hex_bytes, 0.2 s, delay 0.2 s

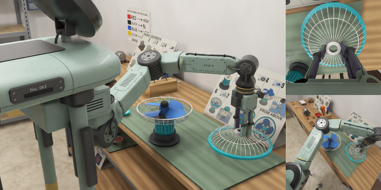R 359 581 1092, 0 100 0, 37 0 -93, 42. Base. Camera 704, -1 37 93, 100 2 0

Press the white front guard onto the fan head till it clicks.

70B6F661C800800800BF0800800800
